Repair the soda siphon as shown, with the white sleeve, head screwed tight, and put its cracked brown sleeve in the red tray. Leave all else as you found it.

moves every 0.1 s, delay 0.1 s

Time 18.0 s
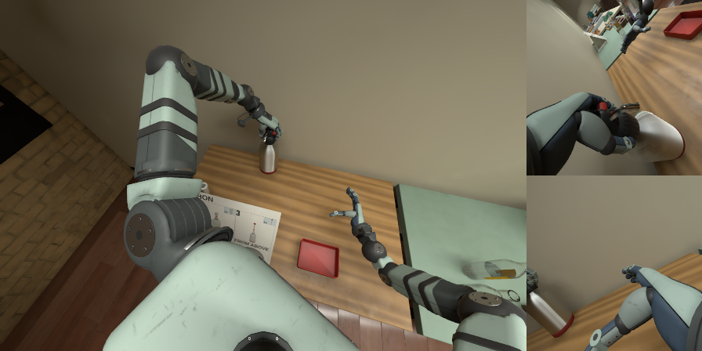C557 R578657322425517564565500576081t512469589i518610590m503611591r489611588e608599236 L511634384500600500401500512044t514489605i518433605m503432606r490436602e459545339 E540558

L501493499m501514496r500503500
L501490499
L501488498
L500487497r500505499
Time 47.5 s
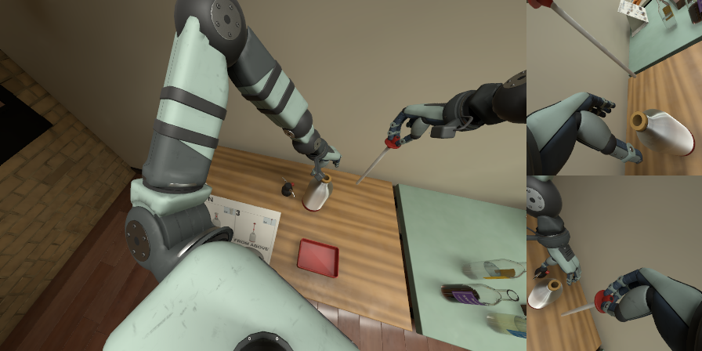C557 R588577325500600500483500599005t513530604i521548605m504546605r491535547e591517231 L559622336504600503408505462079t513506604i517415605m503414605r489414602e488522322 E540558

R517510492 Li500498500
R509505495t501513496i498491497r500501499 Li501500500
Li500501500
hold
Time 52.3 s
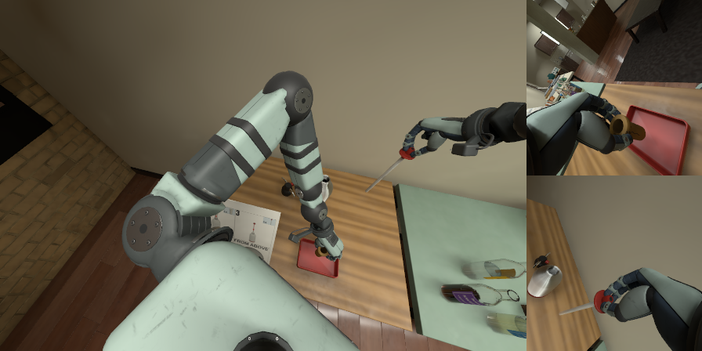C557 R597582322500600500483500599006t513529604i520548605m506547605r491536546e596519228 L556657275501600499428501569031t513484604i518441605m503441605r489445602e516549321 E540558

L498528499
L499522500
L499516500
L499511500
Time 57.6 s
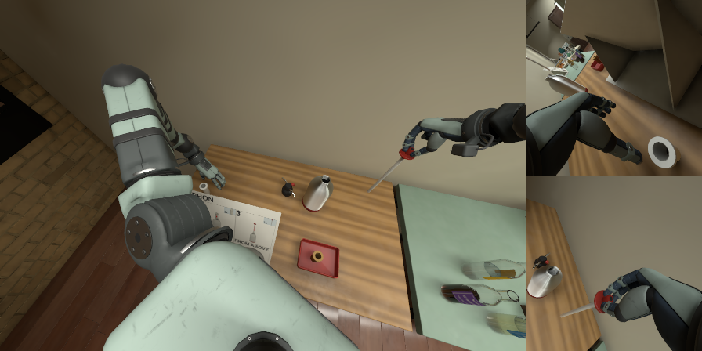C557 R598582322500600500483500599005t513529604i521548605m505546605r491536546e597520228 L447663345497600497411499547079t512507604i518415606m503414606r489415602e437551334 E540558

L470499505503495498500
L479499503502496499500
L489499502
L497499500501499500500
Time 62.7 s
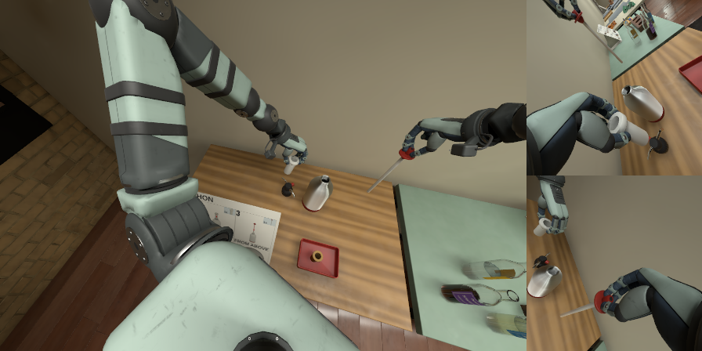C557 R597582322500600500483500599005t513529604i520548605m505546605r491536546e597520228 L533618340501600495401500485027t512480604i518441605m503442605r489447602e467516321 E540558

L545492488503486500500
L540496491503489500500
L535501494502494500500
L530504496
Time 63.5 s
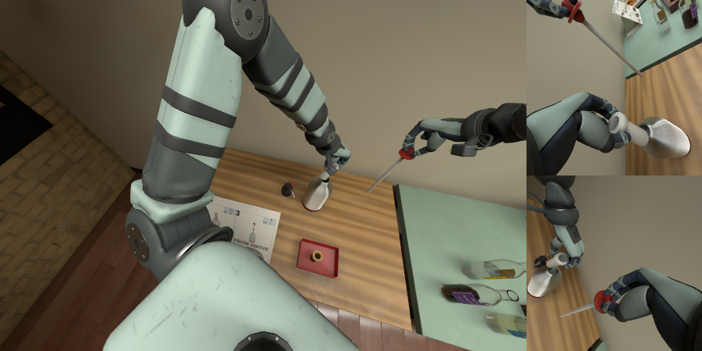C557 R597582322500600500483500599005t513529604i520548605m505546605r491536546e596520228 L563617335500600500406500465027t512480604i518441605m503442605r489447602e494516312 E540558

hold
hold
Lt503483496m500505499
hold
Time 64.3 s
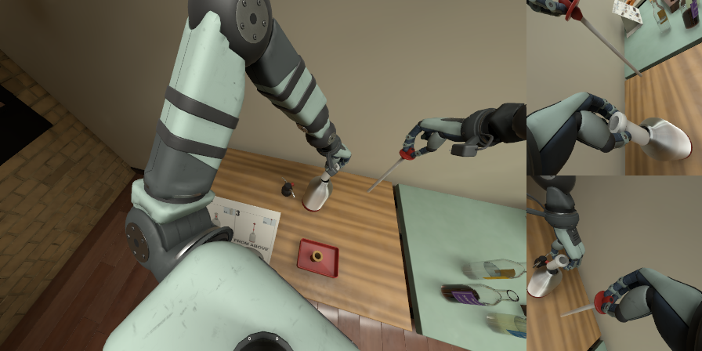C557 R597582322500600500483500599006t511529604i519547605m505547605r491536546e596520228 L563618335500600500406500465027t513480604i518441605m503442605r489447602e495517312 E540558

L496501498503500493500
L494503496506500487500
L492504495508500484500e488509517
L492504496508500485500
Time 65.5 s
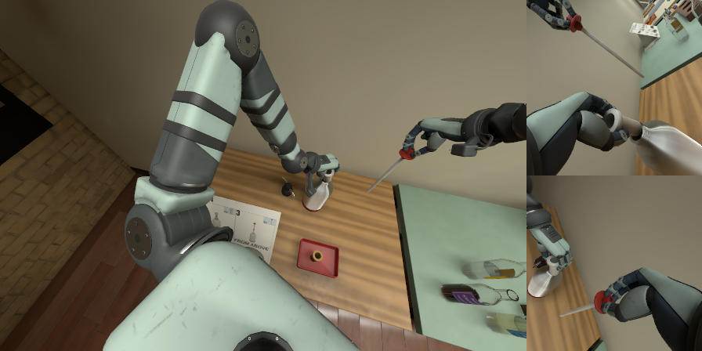C557 R597582322500600500483500599005t512529604i520548605m505546605r491536546e597520228 L561627334528595515411532467020t512476603i517443605m503444605r489447602e492528325 E540558

L500521500
L499518498
L498513498
hold
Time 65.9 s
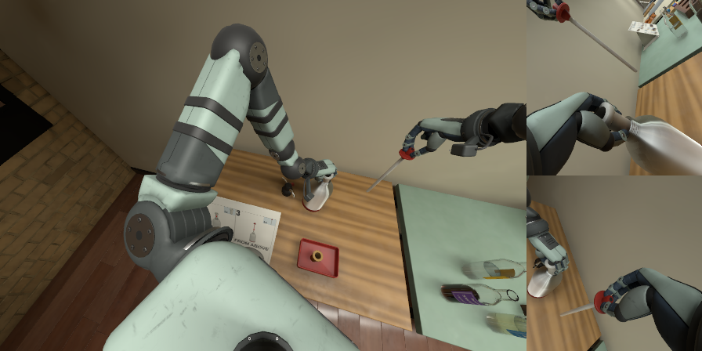C557 R597582322500600500483500599006t512529604i520548605m505546605r491536546e597520228 L561634334529594516412533467020t511476603i518443605m504444605r489449602e495534328 E540558

hold
hold
hold
hold
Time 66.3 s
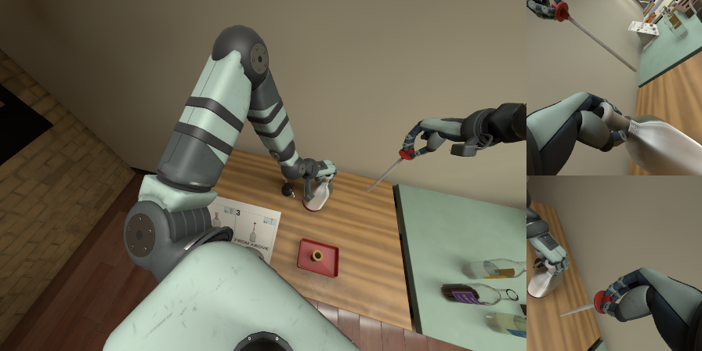C557 R598582322500600500483500599006t512529604i520548605m505546605r491536546e597520229 L562634334529594516412533467020t511475603i519443605m504444605r489449602e495534329 E540558

L497506499500500500500
L498502499
L499499499499500502500
L500495499497501505500
L501492500496500507500
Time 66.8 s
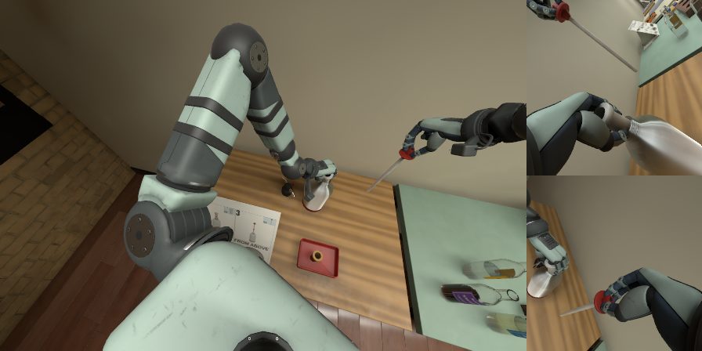C557 R597582322500600500483500599006t512529604i520548605m505546605r491536546e596520228 L561633334528595515411532466020t511476603i519443605m504444605r489449602e495533327 E540558

L503489501496500509500
L503485501495500511500
L504482501493500513500t502484495i499511497
L504482502493500513500
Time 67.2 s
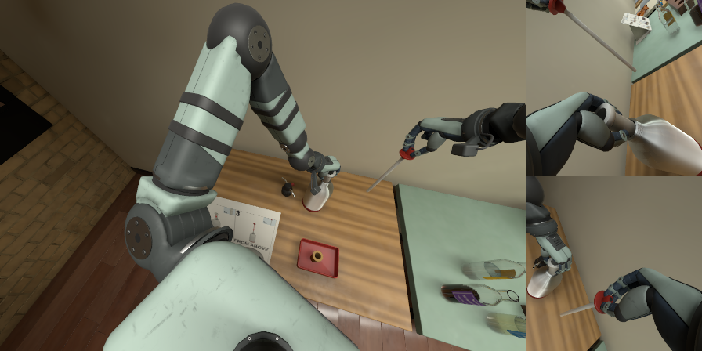C557 R597582322500600500483500599006t512529604i520548605m505546605r491536546e596519228 L562630334515598508408517465020t512477604i519444605m504445605r489449602e496526321 E540558

L503485502495500511500
L501491501497500506500
hold
hold
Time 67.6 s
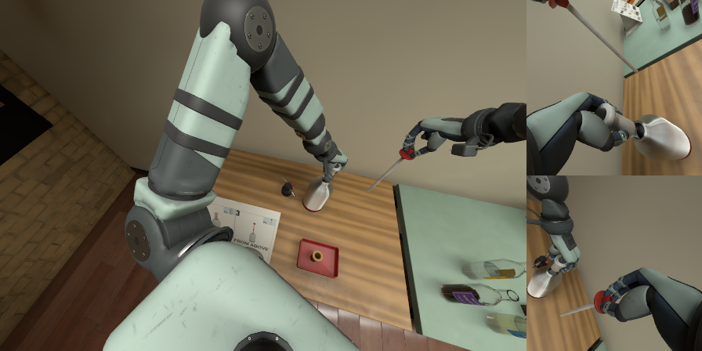C557 R597582322500600500483500599006t512529604i520548605m505546605r491536546e596520228 L563624335500600500407501464020t511476604i519444605m504445605r489449602e496520316 E540558

L489497502500500500500
L478495506499500500500
L467499512498501500500
L459508516
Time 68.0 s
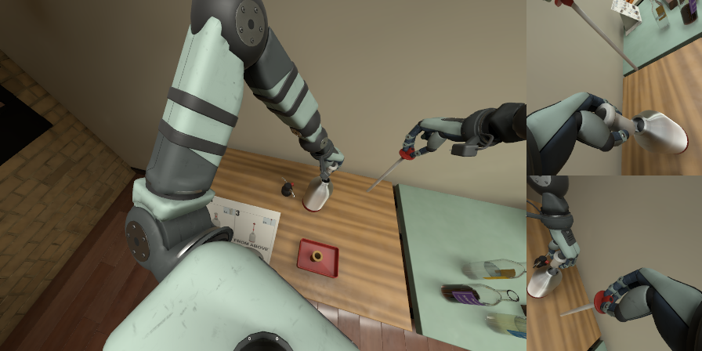C557 R597582322500600500483500599006t512529604i520548605m505546605r491536546e596520228 L559623336500600499407500464020t511476604i519444605m504445605r489449602e492519317 E540558

Rt501514495m500497498 L456519518499501500500
L457527517498501500500
L459532516
L461534515
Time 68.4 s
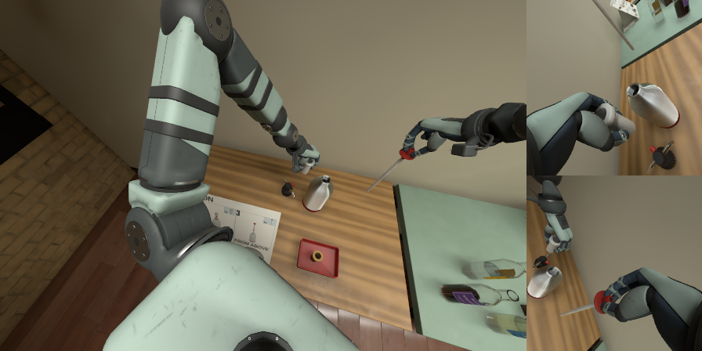C557 R597582322500600500483500599006t512529604i520548605m505547605r491536546e597520228 L541630343500600497406499466020t511476604i519444605m504445605r489449602e481523325 E540558

L462536513499500500500
L462537511e478533522
L463538510499500500500e478534519
L464539510
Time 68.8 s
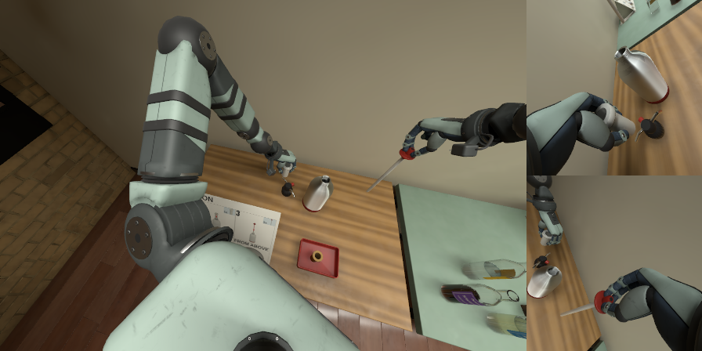C557 R597582322500600500483500599005t511529604i520548605m505547605r491536546e596520228 L525646349500600495406499466020t511476604i519444605m504445605r489449602e471535335 E540558

L466541509
L469542508499499499500
Rt503514495m500496498 L474542507
L480541505500499499500
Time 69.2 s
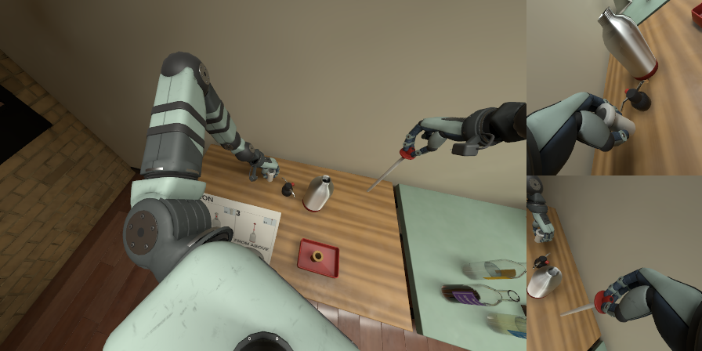C557 R597582322500600500483500599005t511529604i520548605m505547605r491536546e597519228 L511663353501600494406499466020t511476604i519444605m504445605r489449602e464550341 E540558

L488536501
L495530499500499500500
L500522499
L501516499
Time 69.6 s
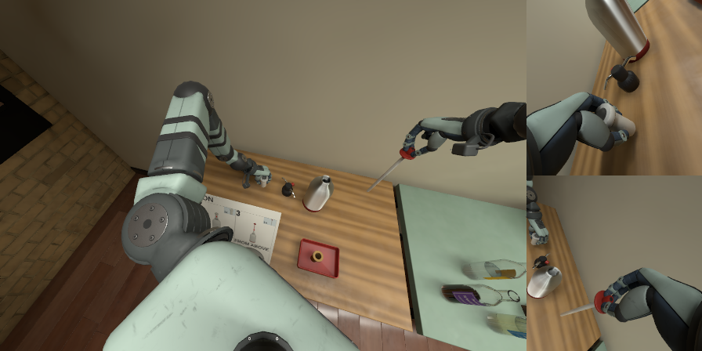C557 R597582322500600500483500599005t512529604i520548605m505547605r491536546e597519228 L505679355501600494407499464020t511476604i519444605m504445605r489449602e463565343 E540558

L501511498
L500508498
hold
Lt501484495i499510497m500503499
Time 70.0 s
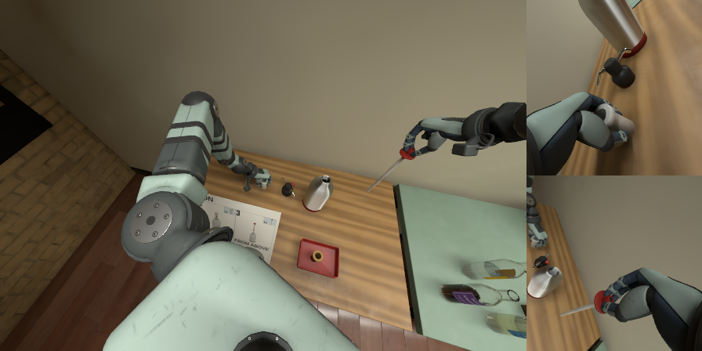C557 R597582322500600500483500599005t512529604i520548605m505547605r491536546e597519228 L505684356502600494407500464020t511477604i518444605m504445605r489449602e464571344 E540558

L499504499
hold
Lt501488497i499507499m500502500
L499502499t501496499i500502500m500501500
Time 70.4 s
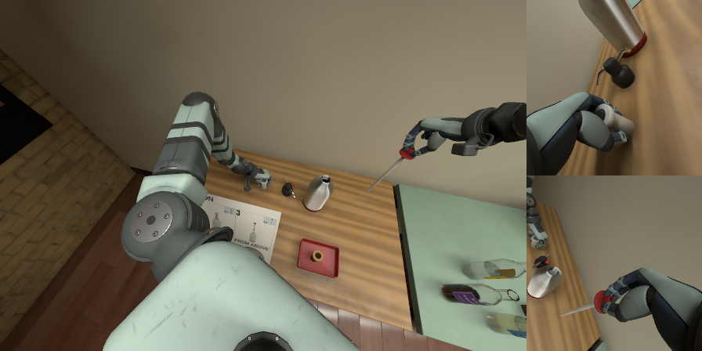C557 R598582322500600500483500599005t512529604i520548605m505547605r491536546e597520229 L505684356502600494407500464020t511477604i518444605m504445605r489449602e464571344 E540558

L499500499500499500500t501500500i500499500m500499500
L499499499t500501500r500499500
Rt504514496 Li500499500m500499500r500498500
Lt500501500i500499500m500499500
Lt500503500i500497500m500497500r500496500
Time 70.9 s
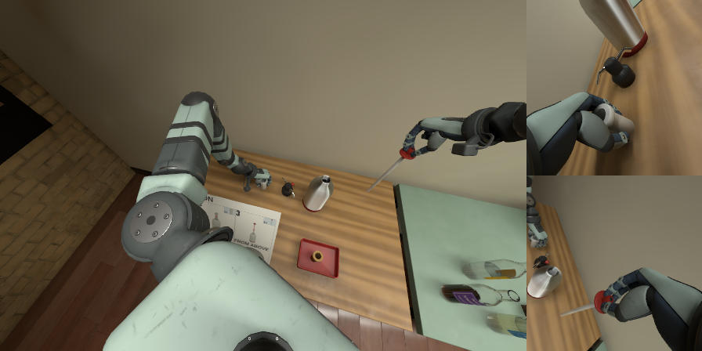C557 R597582322500600500483500599005t512529604i520548605m505547605r491536546e596519228 L505684355502600494407500463023t511479604i518443605m504444605r489448602e464571343 E540558

Lt500507500i500493499m500493500r500492500
L500498498t501510501i500491500m500490501r500486500
L501491498501500501500t501511500i499489500m500488500
L501482498502500501500t501511500i499489500m500488500r500486500
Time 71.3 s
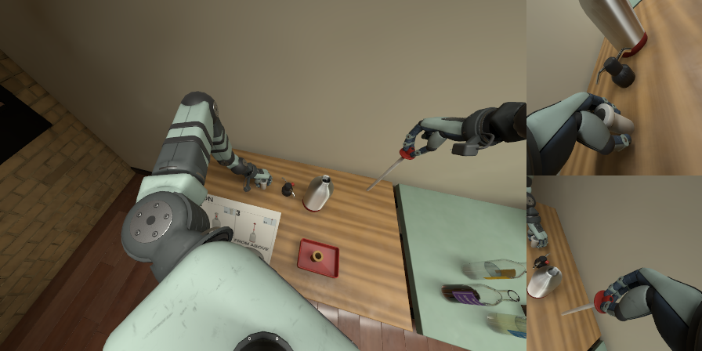C557 R597582322500600500483500599006t513529605i520548605m505547605r491536546e597519228 L504684355502600494407500463036t511485604i518436605m504437605r489440603e464570344 E540558

L501477497503501501500t501511500i500490500m500489500r500487500
L500477496504501501500i500493500
L500479497503500501500
L500484498502500500500
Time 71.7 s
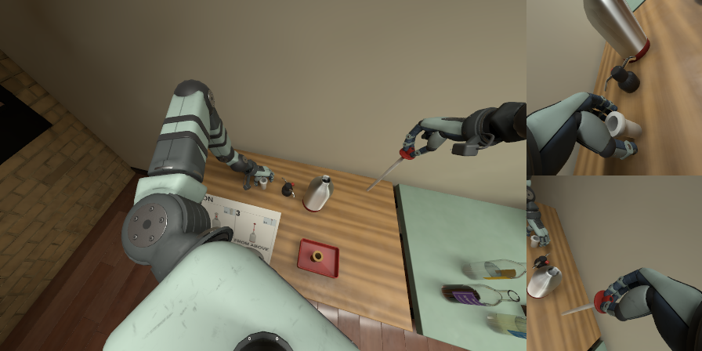C557 R597582322500600500483500599006t513529605i520548605m505547605r491536546e596519228 L505676354501600498407500464062t512498604i518424605m504424605r489423603e463562343 E540558

L500491498
L501496498
hold
hold
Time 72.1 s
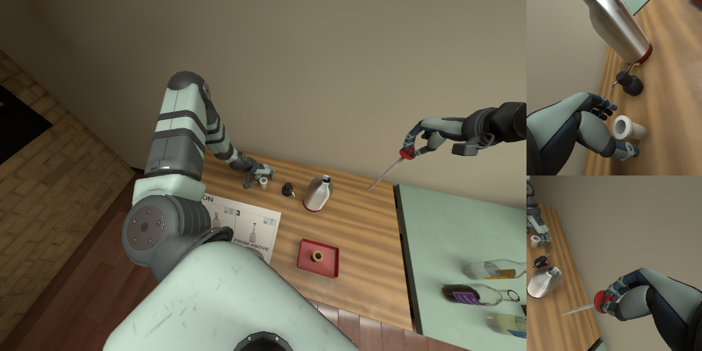C557 R597582322500600500483500599006t513529605i520548605m505547605r491536546e597519228 L505672354501600500407500464064t512500604i518422605m504423605r489422603e462558342 E540558

Rt502514495m500496499
hold
hold
hold
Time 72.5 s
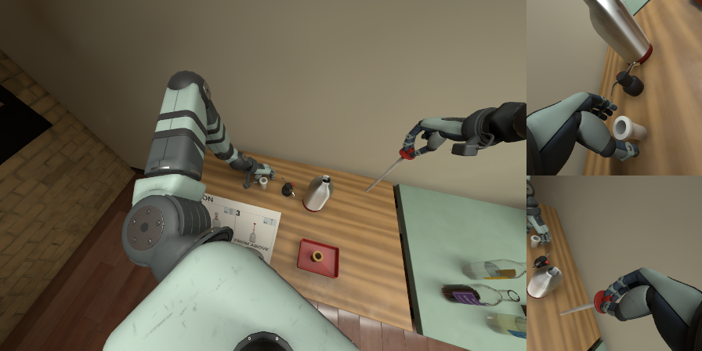C557 R597582322500600500483500599005t513529605i520548605m505546605r491536546e597519228 L505672354501600500407500464064t512500604i518422605m504423605r489422603e462558342 E540558

hold
L500499498t500495500i500504500m500503500r500502500
L500499497501500501500t500492500i500507500m500507500r500506500
Lt500489500i500510500m500510500r500509500
L499500498t500489500i500510500m500511500r500511500
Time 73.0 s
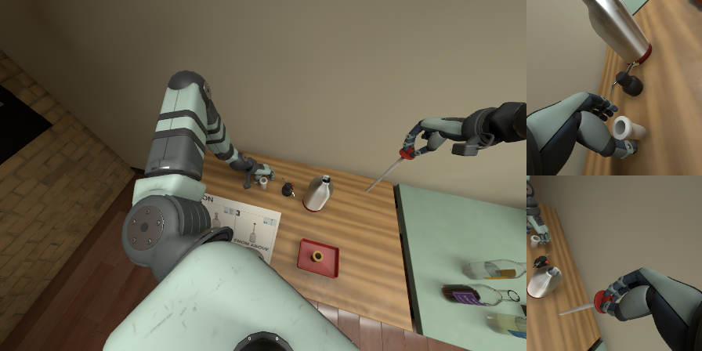C557 R597582322500600500483500599005t513529605i520548605m505546605r491536546e597519228 L505672354500600500407500464054t512494604i518427605m504427605r489426603e462558342 E540558

L499502499t500488500i500511500m500511500r500511500
L499503499t500490500i500511500m500511500r500511500
L500502499t500490500m500505500r500508500
Lt500501500i500501500m500501500r500506499
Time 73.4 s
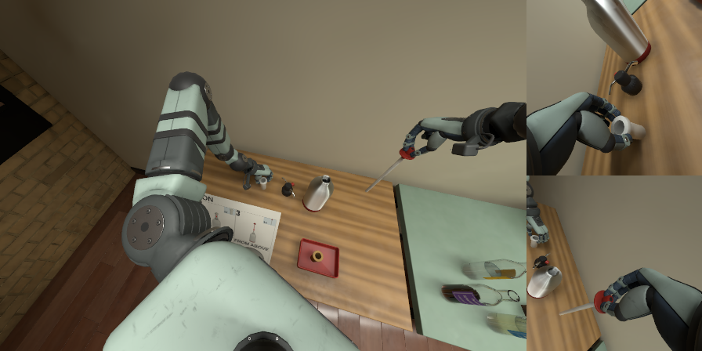C557 R597582322500600500483500599005t513529605i520548605m505546605r491536546e597519228 L505673354500600500407500464032t512484605i518440606m503438606r489440603e463559343 E540558

Lt501493499i500503499m500502499
Lt501486497i499507498m500505498
Lt502481495i499509498m500506498
L500499499t501483496
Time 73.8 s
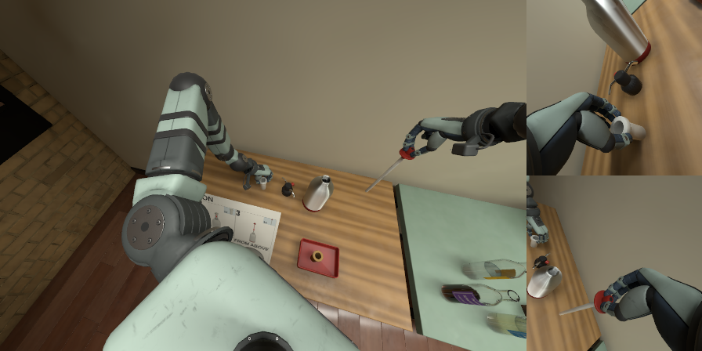C557 R597582322500600500483500599005t513529605i520548605m505546605r491536546e596519228 L505673354500600500407500464031t513482605i518441605m503438605r489444602e463559343 E540558

L500494499t500488497m500507498r500503500
L500487498m501508498e494490498
L501479498
L502473498i500507499
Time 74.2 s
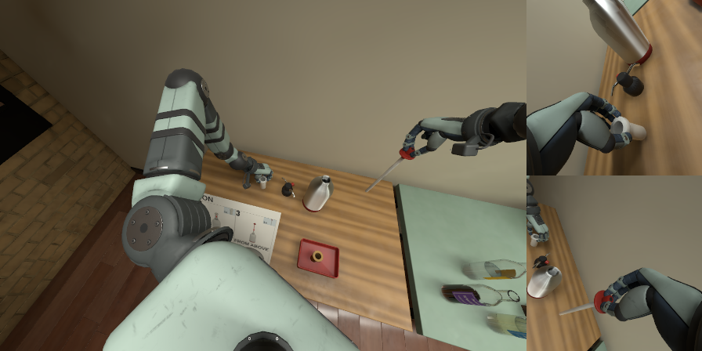C557 R597582322500600500483500599005t513529605i520548605m505546605r491536546e596520228 L505670353500600500407500464030t513482604i517441605m503438605r489446602e461557342 E540558

L509466496500500501500
L518460494500500502500
Rt501514495 L527458492
L533459490
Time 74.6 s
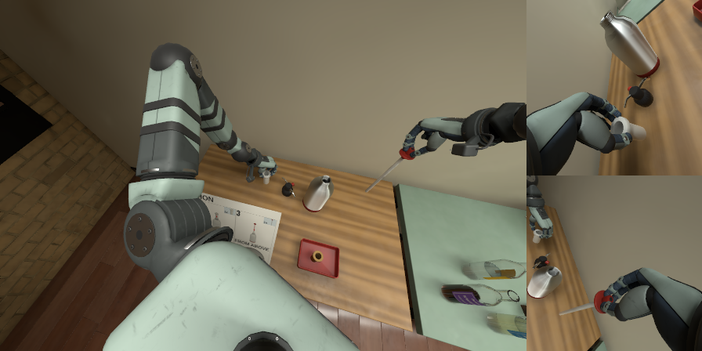C557 R597582322500600500483500599005t513529605i520548605m505546605r491536546e597520228 L510655352498600500407499464030t513483604i518442605m503439605r489446602e462544339 E540558

L535461488500500501500
L534462488
L534462487
L534461486
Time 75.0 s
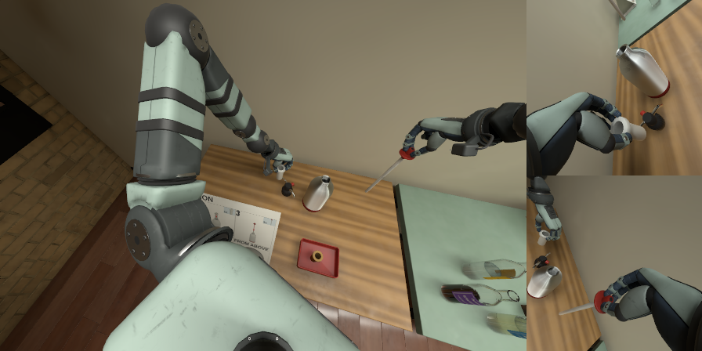C557 R597582322500600500483500599005t512529605i520548605m505547605r491536546e596519228 L525638348497600500407498464030t513483604i518442605m503439605r489446602e471529331 E540558

L534461485
L534461486500500499500
L535463485
L536468485500500499500
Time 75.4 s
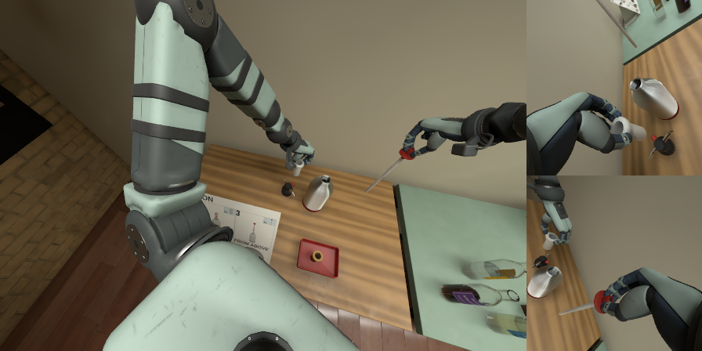C557 R597582322500600500483500599005t512529605i520548605m505547605r491536546e596519228 L540622342498600500407498464030t513483604i518442605m503439605r489446602e478517320 E540558

L536477485500500498500
L535487487
L532497488
L528504489
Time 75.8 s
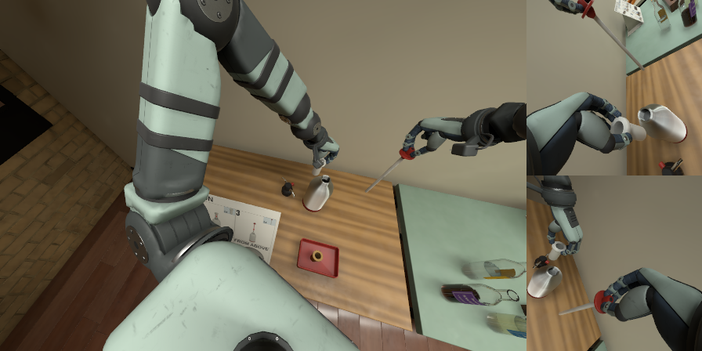C557 R597582322500600500483500599005t512529605i520548605m505547605r491536546e596520228 L555614337500600500407500464030t513483604i518442605m503439605r489446602e486513313 E540558

L520508492
L512508495
L505505497
hold
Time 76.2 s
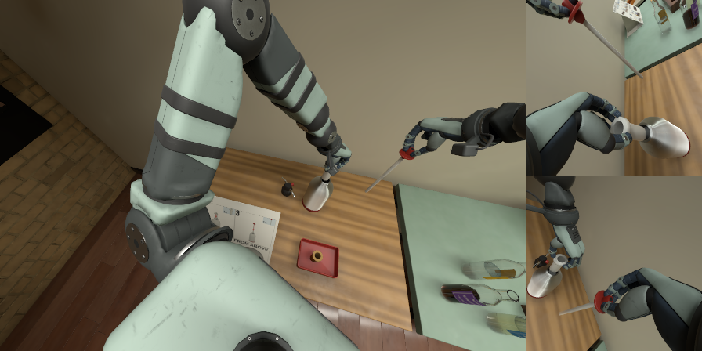C557 R597582322500600500483500599005t512529605i520548605m505547605r491536546e596519228 L563617334500600500407499464030t513483604i518442605m503439605r489446602e494515311 E540558

hold
Lt499487497
hold
hold
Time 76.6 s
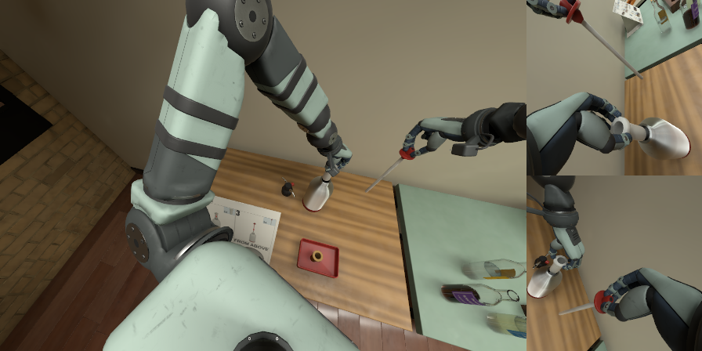C557 R597582322500600500483500599005t512529605i520548605m505547605r491536546e596519228 L563617334500600500407500464030t512483604i518442605m503439605r489446602e495516311 E540558

hold
L498500500
hold
hold
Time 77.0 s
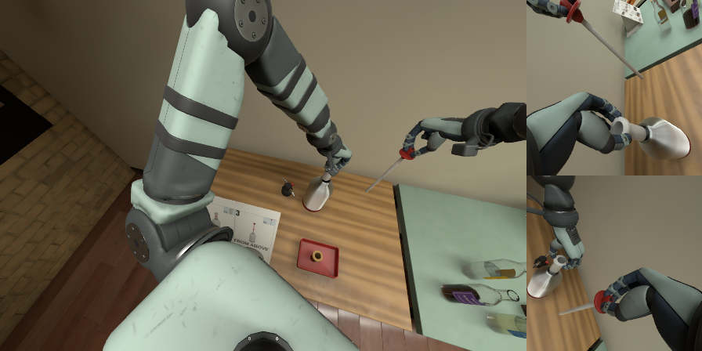C557 R597582322500600500483500599005t512529605i520548605m505547605r491536546e596519228 L563617334500600500407500464030t512483604i518442605m503439605r489446602e495516311 E540558

hold
L500500499
L501502498
L501504497
L501504497
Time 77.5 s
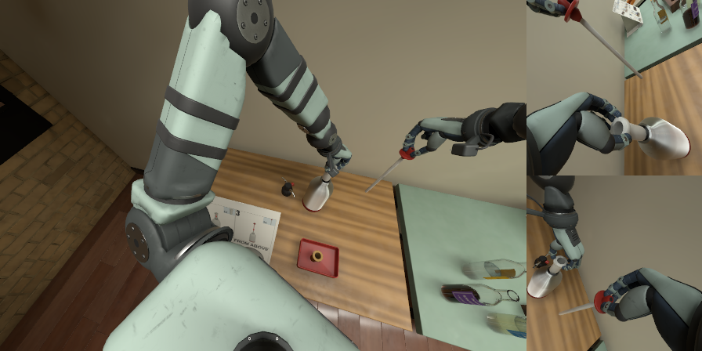C557 R597582322500600500483500599005t512529605i520548605m505547605r491536546e596519228 L563618334500600500407500464030t512483604i518442605m503439605r489446602e495516312 E540558

L500504498
L499505499
L499506499t501487498m500506499r501501500
L499505499
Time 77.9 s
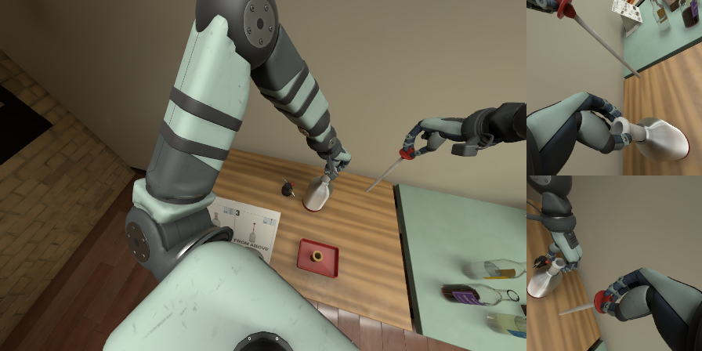C557 R597582322500600500483500599005t512529605i520548605m505547605r491536546e596519228 L564620334500600500407500464030t512483604i518442605m503439605r489446602e497517312 E540558

L499504500
hold
hold
hold
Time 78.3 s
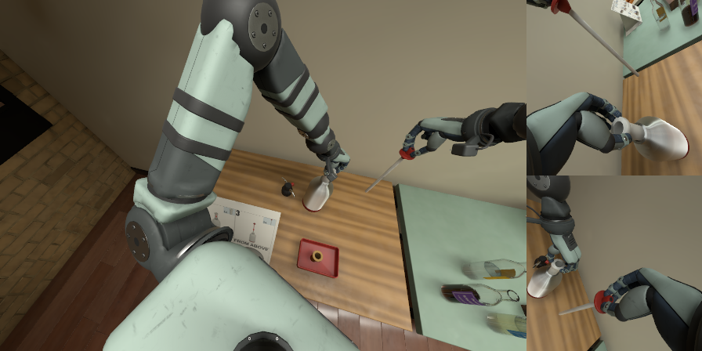C557 R597582322500600500483500599005t512529605i520548605m505547605r491536546e596519228 L564622334500600500407500464030t512483604i518442605m503439606r490446602e498519313 E540558

L499510499
L499520499
Rt502514495m500495497 L499524499
L500521500
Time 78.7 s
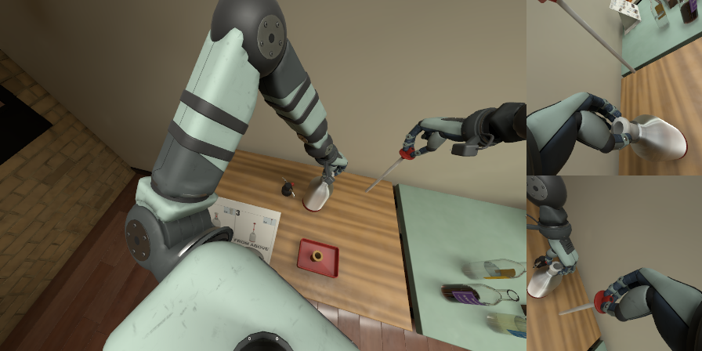C557 R597582322500600500483500599005t512529605i520548605m505546605r491536546e596519228 L564628334500600500407500464030t512483605i518442605m503439606r490446602e500521315 E540558

L499516499
L499510498t502486497m501507498
L499505499
hold
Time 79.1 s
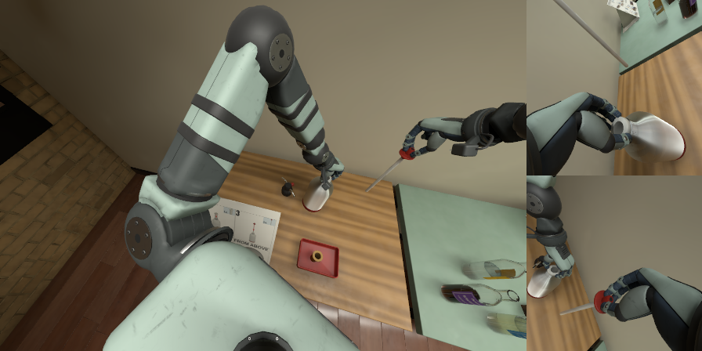C557 R597582322500600500483500599006t512529605i520548605m505547605r491536546e596519228 L564634334500600500407500464030t513483605i518442605m503439606r490447602e503526317 E540558

hold
Lt500483496i499508498
Lt500487497i499506498m500505498
Lt500495499i500502499m500502499
Lt500501500i500499500m500499500r500499500
hold
Lt500501500i500499500m500499500r500498500
Li500499500m500499500
R498499500 L499498499t500503500i500497500m500497500r500497500
R492496502 L498490499t500506500i500491500m500494500r500491500
